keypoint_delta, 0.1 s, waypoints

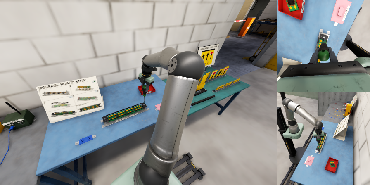R 47 485 596, -5 100 -4, 71 1 -70, 31. Base. Camera 713, 0 66 75, 100 0 0

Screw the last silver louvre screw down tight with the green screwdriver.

R500507500505499489497499508 B500500500
